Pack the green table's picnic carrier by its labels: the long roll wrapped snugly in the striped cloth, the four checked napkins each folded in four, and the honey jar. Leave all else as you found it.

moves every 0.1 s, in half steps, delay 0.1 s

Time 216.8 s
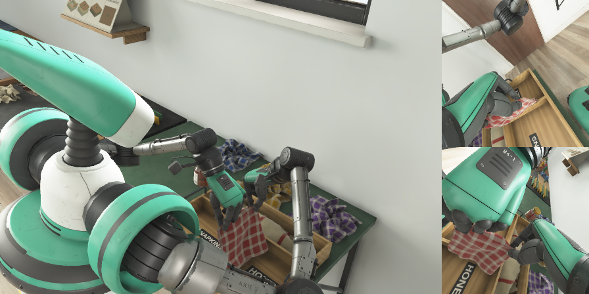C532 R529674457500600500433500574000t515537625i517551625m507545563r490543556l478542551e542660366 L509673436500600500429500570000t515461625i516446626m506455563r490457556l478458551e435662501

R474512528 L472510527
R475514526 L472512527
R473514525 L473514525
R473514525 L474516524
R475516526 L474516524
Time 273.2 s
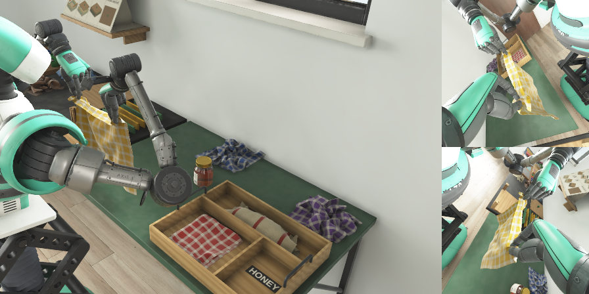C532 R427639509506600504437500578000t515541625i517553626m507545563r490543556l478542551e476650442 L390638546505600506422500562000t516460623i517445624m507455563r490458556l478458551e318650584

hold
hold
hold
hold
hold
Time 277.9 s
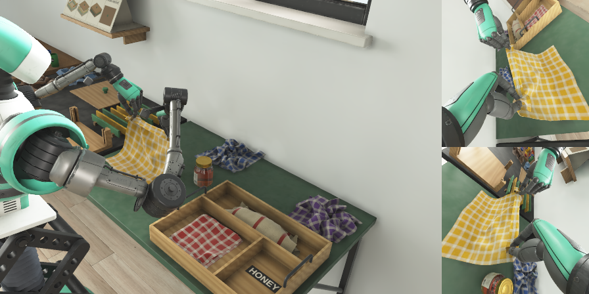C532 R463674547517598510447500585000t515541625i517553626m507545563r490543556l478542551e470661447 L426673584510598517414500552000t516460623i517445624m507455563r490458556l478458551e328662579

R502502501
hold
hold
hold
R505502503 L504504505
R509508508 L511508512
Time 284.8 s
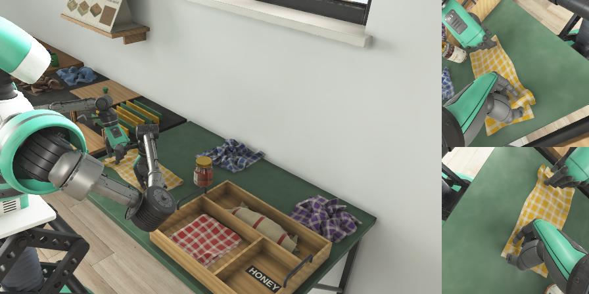C532 R445715525528588463447547570014t515526624i515567625m507544574r490541565l479539560e464672447 L407715570481596519432473568015t515474624i515432625m507457574r490459565l478461559e319671573

hold
R502502497500500500500 L500498500
R503496495503500502500i499505501 L496492502498500499500
R506488492508500506500 L495484504495500497500
R506478492513500509500i499503501 L495474504493500493500
R506468495514498512500i500498500 L496466502491500492500
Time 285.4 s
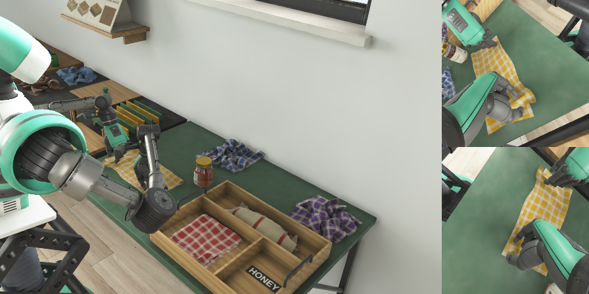C532 R445714524527590465446544572016t515526624i515571626m506543574r490540566l479539560e464672445 L406713570482597518431475568015t515474624i515432625m507457574r490460566l478461559e318671573

R504464498517498514500i500496500 L496462499491500492500
R503464499520496516500i501496499 L497464498490500490500
R503464502520496516500 L498464496491500489500
R502464504519496515500 L498464492490500490500
R499468504514498512500 L498470492493500493500
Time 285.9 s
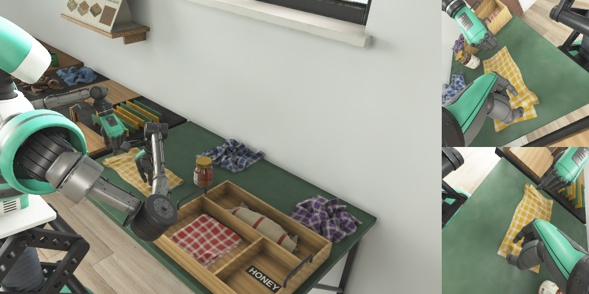C532 R446706524515597481439524576015t515526624i515568625m506543574r490540566l479539560e466670436 L406704570490599510430486570015t515474624i515432625m507457574r490460566l478461559e314669574

R501476503510498507500 L501478496495500494500
R501488503505500503500
L500496500
hold
hold
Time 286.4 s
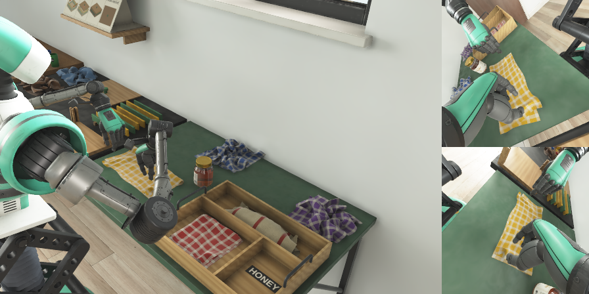C532 R446701526509599489437514577015t515526624i515567625m506543574r490540566l479539560e466670434 L406699569495600505429493570015t515474624i515432625m507457574r490460566l478461559e313668574

hold
R503500514502498501500t500497500i500503500 L505500493t500503500i500497500
R507500529504498505500t500494500i500507500 L512502486498500499500t500506500i500494500
R512502547505498506500 L519504479497500498500
R514502561507498507500 L523506477495500497500
R513502567508498506500 L525508474495500497500
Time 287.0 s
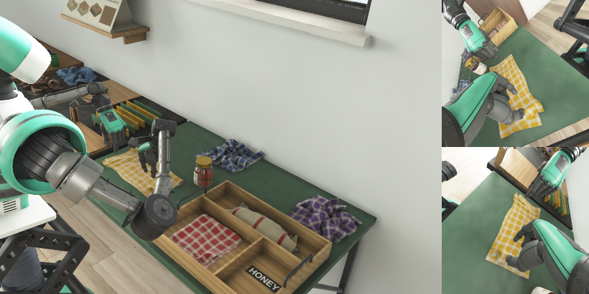C532 R447701531507599491436511576022t515521624i515573625m506543574r490540566l479539560e465671438 L408700566496600504429494570023t515479624i515427625m507457574r490460566l478461559e315669573

R511504568510498507500 L526508472496500495500
R507506568510496507500 L528510470496500495500
R504508566508496506500 L529512469496500495500
R498512567505498503500 L530516470497500498500
R495514567 L530518470
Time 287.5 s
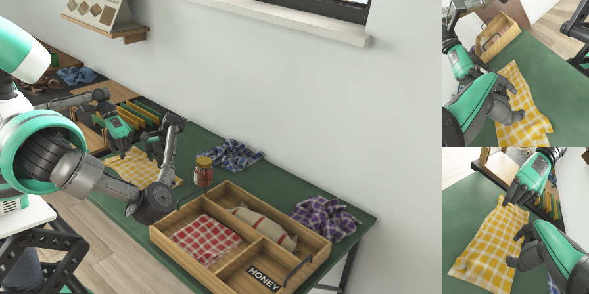C532 R449703550500600498434501575024t515520624i515574625m506543574r490540566l479539560e463671453 L415702558499600500429499571024t515480624i515426625m507457574r490460566l478461559e320673571

R491520566 L530520470
R489524563503498499500 L530522470
R488532557 L526530472
R487540547 L520534477
R492540529 L512534486
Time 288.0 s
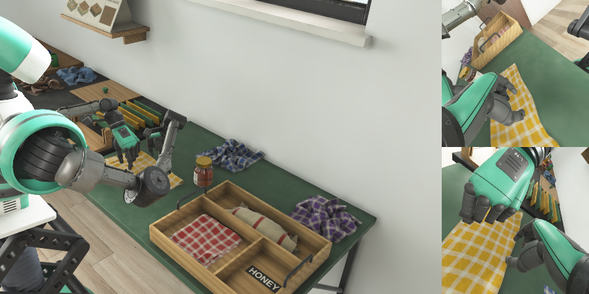C532 R447709567499600500433500574024t515520624i515574625m506543574r490540566l479539560e457670469 L423708551499600500429500571024t515480624i515426625m507457574r490460566l478461559e327677568

R497534512501500498500 L506530495
R498520503 L502518497
hold
hold
hold
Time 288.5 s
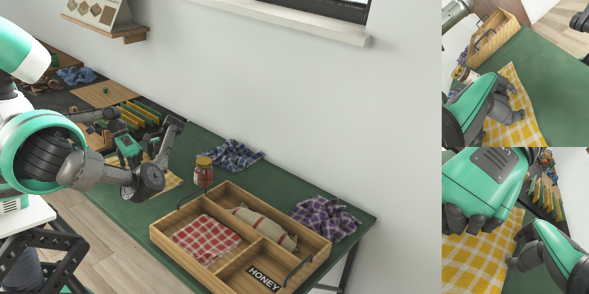C532 R446716571500600500432500574024t515520624i515574625m506543574r490540566l479539560e454670473 L425714549499600500429500571024t515480624i515426625m507457574r490460566l478461559e328679567

hold
R502504494 L501506498
R504508491 L503510495501498498500
hold
hold
hold
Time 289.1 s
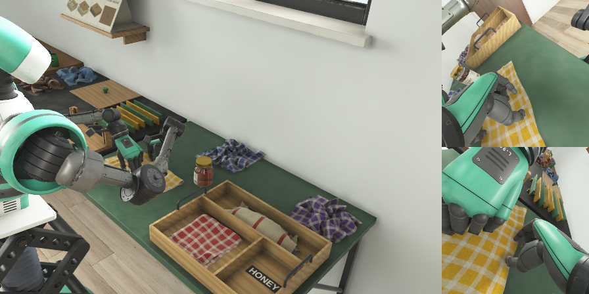C532 R446717570500600500433500574024t515520624i515574625m506543574r490540566l479539560e454671472 L426716548500600500429500570024t515480624i515426625m507457574r490460566l478461559e328680566

hold
R501502498 L500502500
R501504498 L500506500
R500506500 L498508499
R498508499 L498506499
Rt499499500 L500508500
Lt501500500
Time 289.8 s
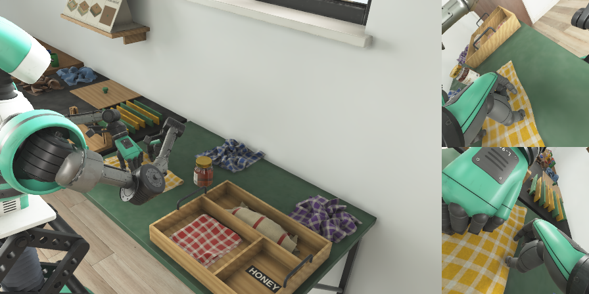C532 R446717570500600500433500574024t515520624i515574625m506543574r490540566l479539560e454671472 L426716548501600500429500570024t514480624i515426625m507457574r490460566l478461559e327680566

Rt500499500
Ri499500500
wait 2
Rt500504500i500496500 Lt501495500i500504500
L499506502
Rt500505500i500496500 Li500504500
Ri500495500 Lt500495500i500505500
Rt500504500 L500506500
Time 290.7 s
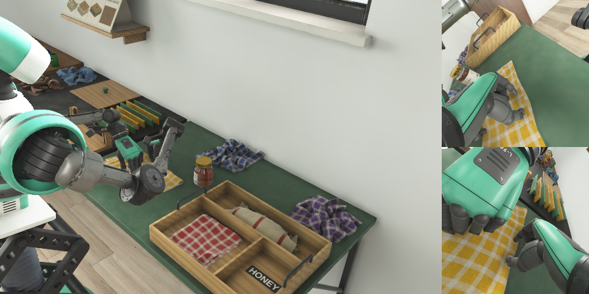C532 R446717570500600500433500574021t515522624i515571625m506543574r490540566l479539560e454671472 L426716548500600500429500570020t515478624i515429625m507457574r490460566l478461559e328680566

Rt500504500i500495500 Lt500496500i500505500
Rt500504500i500495500 Lt500495500i500505500
Rt501505500i501495500 Li500505500
Rt501505500i501495500 Lt500495500i500506500
Rt501505500i501494500 Lt500495500i500506500
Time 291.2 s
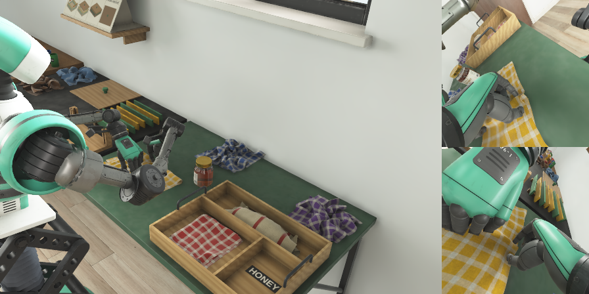C532 R446717570500600500433500574015t514525624i515566625m506543574r490540566l479539560e454671472 L426716548501600500429500570014t515474625i515433626m507457574r490460566l478461559e328680566

Rt500505500i500495500 Lt501495500i501507500
Rt500505500i500494500 Lt500495500i501508500
Rt500505500i500494500 Lt500494499i501508499
Rt500506500i501494500 Lt500494499i501509499
R502508501t500506500i501493500 Lt500494500i501508499
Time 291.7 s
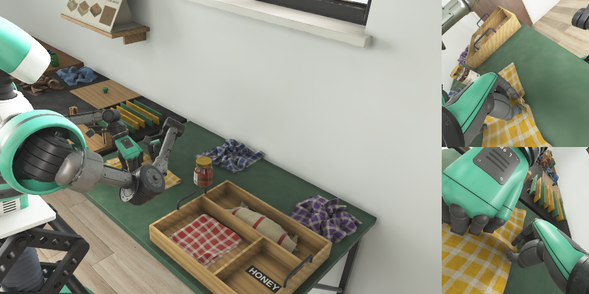C532 R446717570500600501433500574006t515530625i515560626m506543574r490540566l479539560e454671472 L426716548501600500429501570005t515468625i515440626m507457574r490460566l478461559e328680566

Rt500507499i501492499 L497506501i501507499
R501508498i501493498 Lt500495500i500502499
Rt500513496i502488495m500500498r500500498l500500498 Lt500493499
R500506500t501518494i503484493m500500497r500500497l501500497 Lt501495499i500502499
Rt502519493i503484493m500500497 L500508500t501491497i501509497
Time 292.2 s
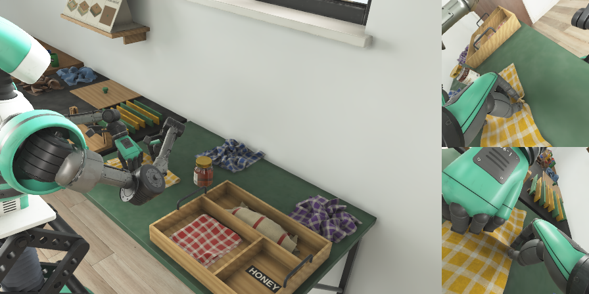C532 R446717570500600500433500574000t515536625i517551625m506543574r490540566l479539559e454671472 L426716548501600500429500570000t514464625i516444626m507457574r490460566l478461559e327680566

R500506500m500500497r500500497l501501497 Lt502486495i503516495m500500497r500500497l501500497
Rm500500497r500500497 L500506500t502482493i503520493
R500508500m500500497l501500498 Li503518493m500500497
Rm500500497r500500497l500500498 Lm500500497r500500497l501500498
Rm500500497l500500498 Lt501483493m500500497l500500498
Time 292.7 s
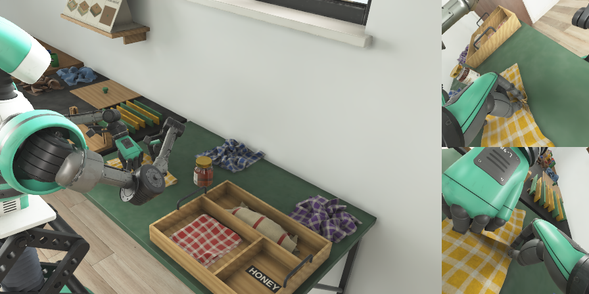C532 R446717570500600500433500574000t515537624i517551625m506543568r490540561l479539555e454671472 L426716548501600500428500570000t515461624i526451625m507457571r490460563l479461556e328680566

Rm500500497r500501497l500500498 L497506498i493511495m500500497r500500497l500500498
R503506499m500500497l500501498 L498508499t504484494i493510495m500500497r500500497l500500498
Rm500500497 Lm500500497l500499498
Rm500501498r499501499 Li499514494m500500497r499499497l500499498
R500508500r499501499l500501499 Li503515493m500500497l500499498
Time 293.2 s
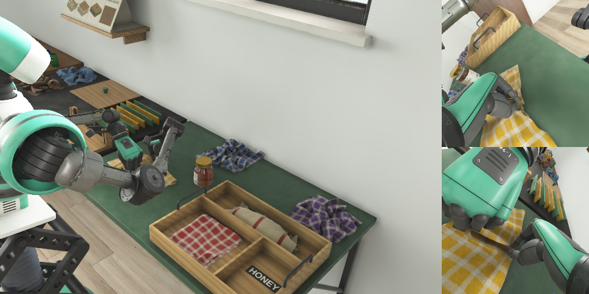C532 R446717570500600500433500574000t515537624i517551625m507544564r491541557l479540552e454671472 L426717548501600500429500570000t507459623i517450625m507456566r491460559l479460553e327680566

Rm500501499 L500506500m500499498
Rr500501499l500501499 L498506499r500499499l500499499
Rr500501499 Lm500499499
Lr500498499
Rr500501499
L499508502
hold
L499506502
hold
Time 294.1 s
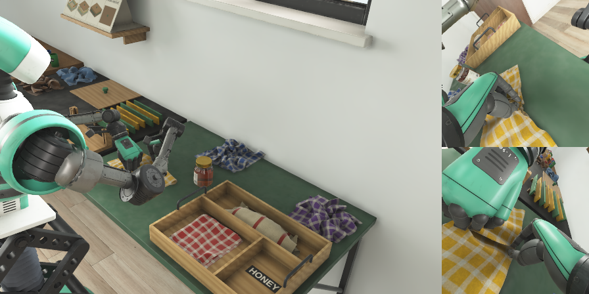C532 R446717570500600500433500574000t515537624i517551625m506545563r490543556l478542551e454671472 L426717548501600500429500570000t507459623i517450625m507455563r490457556l478459551e327680566

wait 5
R502502501 L500502500
R502494501 L500496500
R500486500 L502486501
R501476498 L499476502
R501472498 L498472499
R500472500 L500472500
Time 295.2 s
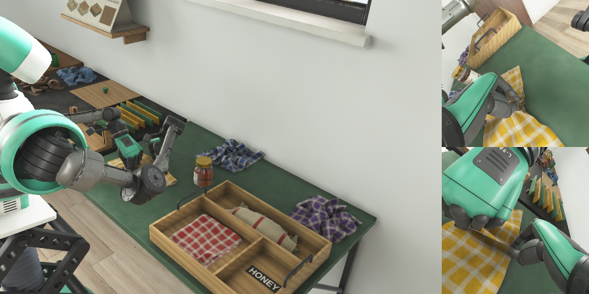C532 R446715570500600500432500574000t515537624i517551625m507545563r490543556l478542551e454671471 L426714548500600500429500570000t507459623i517450625m507455563r490457556l478459551e328679567

R497474501 L500474500500502500500
R499474502 L500476500
R500478500 L500480500
R500484500 L501484498499500502500
R500492500 L501490498
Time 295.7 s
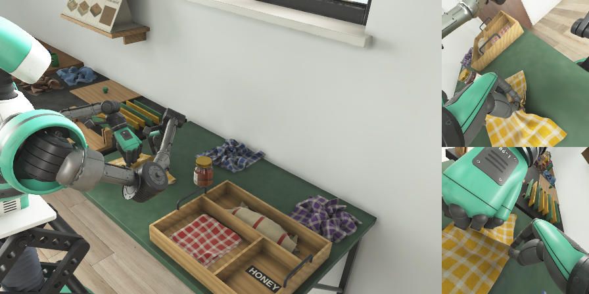C532 R446708570500600500433500574000t515537624i517551625m507545563r490543556l478542551e456669472 L426708548500600500429500571000t507459623i517450625m507455563r490457556l478459551e329678568

hold
hold
hold
R498486499 L500488500
R498472499 L500472500
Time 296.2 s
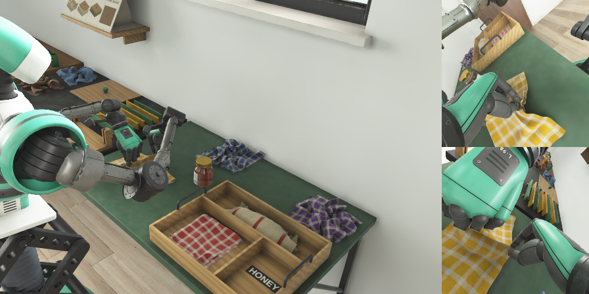C532 R446707570500600500433500574000t515537624i517551625m506545563r490543556l478542551e456668472 L426706548500600500429500571000t507459623i517450625m507455563r490457556l478459551e330677568

R498454499498502499500 L501452498501500498500
R497444498 L499442497
R497438498 L498436499
R497436498 L498436499
R496436495 L499436497
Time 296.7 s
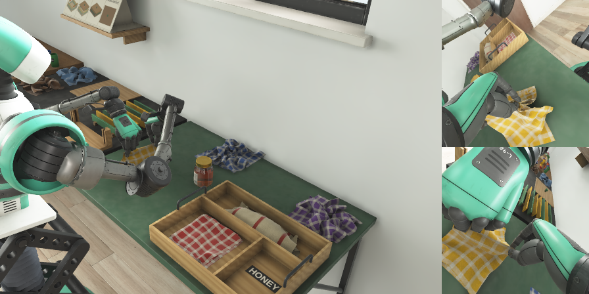C532 R446693569500600499433501574000t515537624i517551625m507545563r490543556l478542551e458665473 L426692548500600500429500570000t507459623i517450625m507455563r490457556l478459551e332674571

R495436494 L497436493
R492436490 L494436491
R491436489 L491436489
R489438485 L487438487
R487440484 L487440484
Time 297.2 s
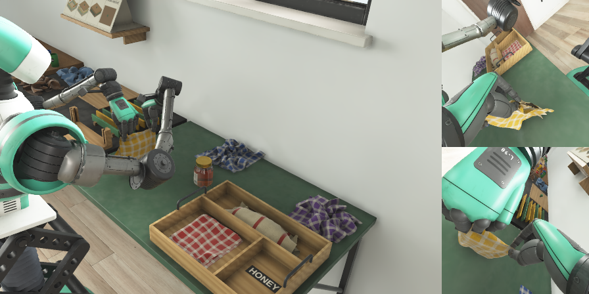C532 R444676567501600499433501574000t515537624i517551625m506545563r490543556l478542551e460660474 L424676546500600500429500570000t507459623i517450625m507455563r490457556l478459551e337669574

R485440483 L486440481
R483440479 L484440477
R479444474 L479444474
R476448471 L476448471
R473450469 L474450468
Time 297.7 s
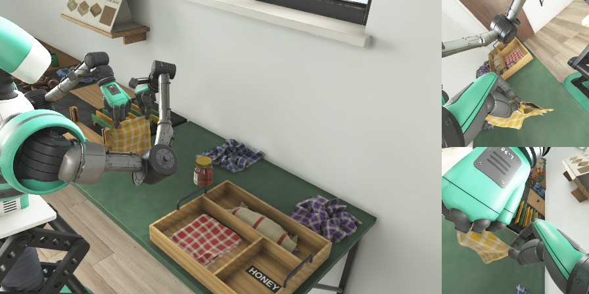C532 R439661561501600499433501574000t515537624i517551625m507545563r490543556l478542551e463655475 L420660540500600500429500570000t507459623i517450625m507455563r490457556l478459551e341664577

R474454468e512488493 L475454466
R479464471e510490492 L479464471
R483476479e506494495 L485476480
R490486490 L491486489
R497496498
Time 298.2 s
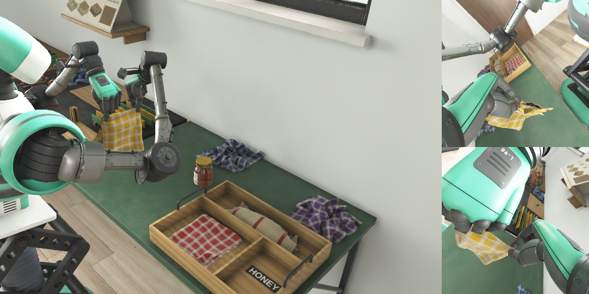C532 R434652554501600500433501574000t515537624i517551625m507545563r490543556l478542551e465653473 L414651533500600500429500570000t507459623i517450625m507455563r490457556l478459551e344661578

hold
hold
hold
hold
hold
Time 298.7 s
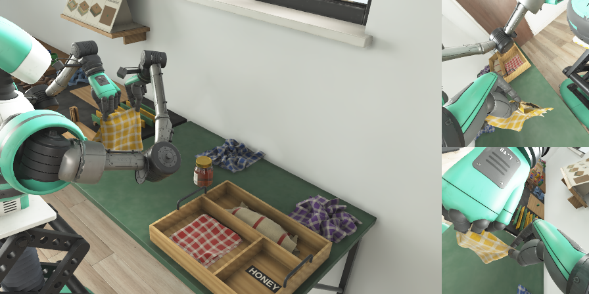C532 R434652554501600499433501574000t515537624i517551625m506545563r490543556l478542551e465653473 L414651533500600500429500570000t507459623i517450625m507455563r490457556l478459551e344660578

hold
hold
hold
hold
hold
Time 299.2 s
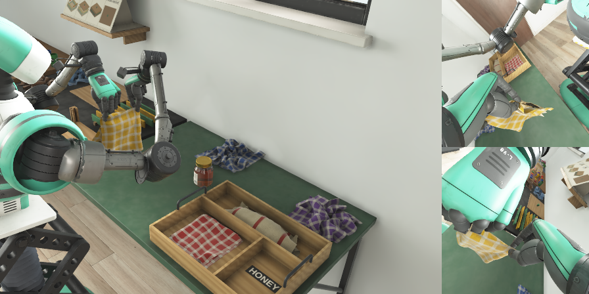C532 R434652554500600499433501574000t515537624i517551625m507545563r490543556l478542551e465653473 L414651533500600500429500570000t507459623i517450625m507455563r490457556l478459551e344661578

hold
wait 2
B500498500
B500493500
R501500498502500501500 B500484500
B501475500
